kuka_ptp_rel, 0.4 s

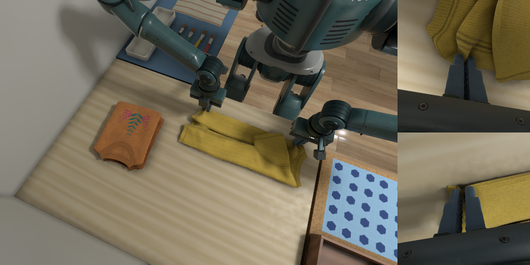R joints 91 53 -125 136 -116 66 -92, 274 -196 28, 0 0 -100, 0 100 0, 6. L joints 88 41 -121 133 -113 69 -83, 276 146 27, -1 1 -100, 1 -100 -1, 3. Torso joints 397. Base. Camera 628 -90 684, -35 -13 -93, -39 92 1

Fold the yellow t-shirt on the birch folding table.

R: PTP_REL {A1 -1.17, A2 -0.09, A3 -0.51, A4 -0.34, A5 -1.58, A6 -0.50, A7 0.45}
R: GRIP(6.9)
L: PTP_REL {A1 -1.02, A2 -0.25, A3 -0.51, A4 -0.41, A5 -1.34, A6 -0.37, A7 0.43}
L: GRIP(0.0)
